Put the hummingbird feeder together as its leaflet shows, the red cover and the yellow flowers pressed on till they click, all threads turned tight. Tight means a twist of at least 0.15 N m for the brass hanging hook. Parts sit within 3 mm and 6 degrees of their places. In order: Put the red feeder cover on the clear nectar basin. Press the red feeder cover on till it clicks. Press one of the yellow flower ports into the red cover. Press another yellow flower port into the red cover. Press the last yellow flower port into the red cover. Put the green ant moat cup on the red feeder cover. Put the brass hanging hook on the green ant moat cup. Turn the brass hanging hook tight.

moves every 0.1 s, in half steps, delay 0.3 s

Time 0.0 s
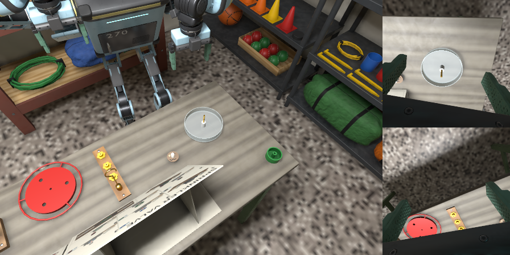C556 R401634412500600499592500540110e330608413 L499648414500600499591501541110e539608479

hold
B505501500
B517504500
B532507500
B544510500
B551512500
B551512501
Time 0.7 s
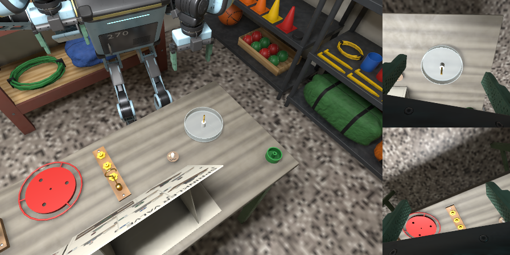C556 R404634407500600499592500540110e334608407 L502648409500600499591500541110e543608473

B544510501
B533508500
B518504500
hold
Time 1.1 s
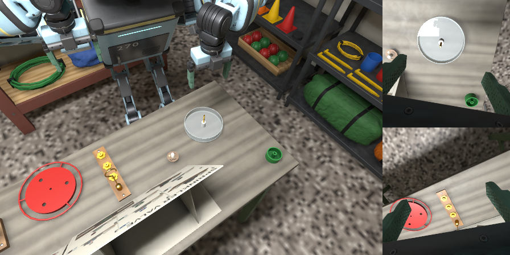C556 R418635390500600500592500540110e345608393 L516649392500600499591501541110e553608459

hold
hold
hold
hold
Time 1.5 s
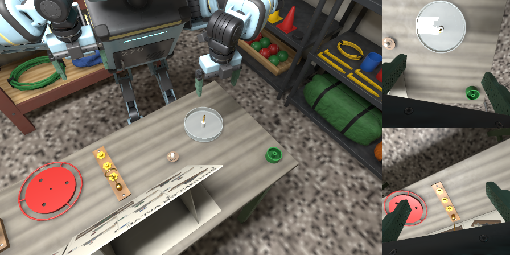C556 R422635384500600500591500540110e351608385 L520649386500600499591501541110e559608451

hold
hold
R487520485494504498460e487526493 L519500511
R475542464490510495460e469548492 L544500519
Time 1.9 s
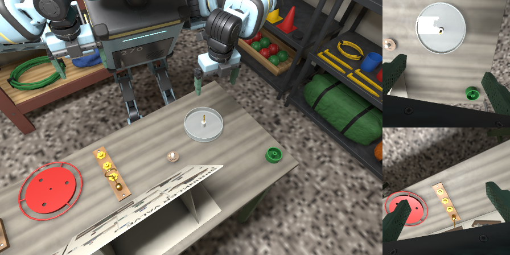C556 R421634385500600499591500540110e350608385 L519648387500600499591501541110e559608452

R466558449485514493460e452554504 L564500525
R457568443479516494460e443552517 L575500532
R453572439477518494460 L581500538
R455572437477518494460 L581498538
